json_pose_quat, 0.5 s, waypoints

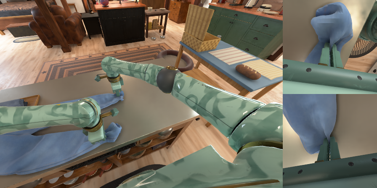R 579 -33 925, 0 2 -100, 100 -1 0, 4. L 346 81 926, 0 0 -100, -100 1 0, 5. Base. Head -20 49. Camera 127 -27 1409, 62 -23 -75, -34 -94 0
{"right": {"position": [0.579, -0.033, 0.925], "rotation": [0.007, -0.710, -0.704, -0.007], "gripper": 0.004}, "left": {"position": [0.346, 0.081, 0.926], "rotation": [0.000, -0.705, 0.710, -0.002], "gripper": 0.005}, "base": [0.000, 0.000, 0.000], "head": [-0.352, 0.851]}

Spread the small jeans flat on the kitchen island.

{"right": {"position": [0.580, -0.040, 0.934], "rotation": [0.003, -0.710, -0.704, -0.004], "gripper": 0.000}, "left": {"position": [0.347, 0.075, 0.950], "rotation": [-0.043, -0.703, 0.708, -0.042], "gripper": 0.000}, "base": [0.000, -0.001, 0.000], "head": [-0.353, 0.848]}
